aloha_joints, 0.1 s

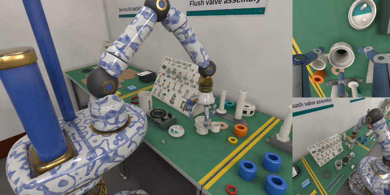R joints 1 42 -20 109 25 34 -88, 482 -131 87, -1 0 -100, 64 77 -1, 96, tips 0 -56 147, 49 28 147, -49 28 147. Torso joints 585. Base. Camera -153 -575 593, 51 74 -45, 80 -60 -8
[0.017, 0.742, -0.356, 1.895, 0.431, 0.589, -1.529, 0.67, 0.000, -0.056, 0.147, 0.049, 0.028, 0.147, -0.049, 0.028, 0.147, 0.585, 0.000, 0.000, 0.000]

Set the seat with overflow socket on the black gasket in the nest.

[0.035, 0.771, -0.335, 1.895, 0.443, 0.556, -1.541, 0.68, 0.000, -0.055, 0.147, 0.048, 0.028, 0.147, -0.048, 0.028, 0.147, 0.585, 0.000, 0.000, 0.000]
